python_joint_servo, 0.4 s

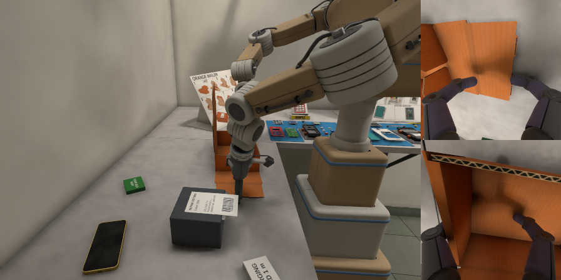R joints 73 2 -111 70 -62 -18 60, 401 -96 20, 16 -2 -99, -15 99 -5, 86, tips 0 -55 146, 0 47 145. L joints 61 35 -92 80 -50 -6 40, 396 196 13, 7 -35 -93, -3 93 -35, 52, tips 0 39 131, 0 -30 130. Torso joints 595. Base. Camera 414 800 412, 9 -92 -38, -100 -9 -1
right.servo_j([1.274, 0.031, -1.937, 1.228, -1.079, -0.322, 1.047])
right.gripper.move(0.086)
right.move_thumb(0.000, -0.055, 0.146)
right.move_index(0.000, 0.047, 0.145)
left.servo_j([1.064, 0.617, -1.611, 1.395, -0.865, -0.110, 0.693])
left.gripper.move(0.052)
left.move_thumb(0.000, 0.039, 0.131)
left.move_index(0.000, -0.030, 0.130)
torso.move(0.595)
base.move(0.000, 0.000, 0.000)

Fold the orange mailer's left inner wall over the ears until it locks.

right.servo_j([1.260, -0.005, -1.953, 1.184, -1.089, -0.324, 1.046])
right.gripper.move(0.090)
right.move_thumb(0.000, -0.049, 0.147)
right.move_index(0.000, 0.057, 0.148)
left.servo_j([1.053, 0.637, -1.592, 1.411, -0.836, -0.070, 0.675])
left.gripper.move(0.037)
left.move_thumb(0.000, 0.020, 0.129)
